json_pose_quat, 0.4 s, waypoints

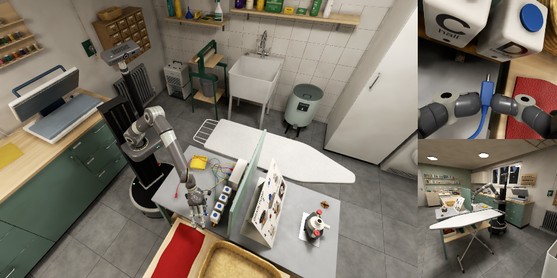R 801 -41 955, 55 -13 -83, 41 -82 40, 9, tips 0 -19 157, 30 102 174, 0 13 160, -30 94 177. Base. Camera 1153 -302 2134, -47 46 -75, 73 68 -4
{"arm": {"position": [0.801, -0.041, 0.955], "rotation": [0.144, 0.918, 0.266, 0.258], "gripper": 0.009, "thumb": [0.000, -0.019, 0.157], "index": [0.030, 0.102, 0.174], "middle": [0.000, 0.013, 0.160], "ring": [-0.030, 0.094, 0.177]}, "base": [0.000, 0.000, 0.000]}

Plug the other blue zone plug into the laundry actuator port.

{"arm": {"position": [0.813, -0.036, 0.955], "rotation": [0.154, 0.923, 0.222, 0.273], "gripper": 0.000, "thumb": [0.000, -0.011, 0.154], "index": [0.030, 0.108, 0.170], "middle": [0.000, 0.000, 0.153], "ring": [-0.030, 0.094, 0.176]}}
